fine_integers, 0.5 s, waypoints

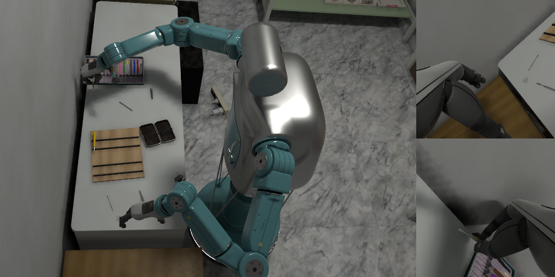R 666 -338 233, -2 -22 -98, 100 -2 -2, 0, tips 15 38 125, 16 56 125, 7 44 72. L 465 322 334, 0 0 -100, -100 0 0, 96, tips 15 12 123, 21 -106 124, 4 -106 125. Base. Camera 471 874 1598, -15 -56 -82, -99 9 13
66594,-33754,23274,21345,20919,-2601,0,1471,3789,12490,1599,5636,12533,654,4398,7177,46466,32190,33401,-22199,22195,-20,9600,1514,1198,12310,2119,-10566,12424,407,-10619,12530,0,0,0

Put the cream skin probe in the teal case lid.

68513,-45460,23153,20889,19302,-4306,0,1494,4044,12420,1583,5377,12469,651,4391,7159,46466,32187,33361,-22200,22202,-14,9600,1513,1197,12310,2122,-10566,12424,407,-10619,12530,-5,-9,0
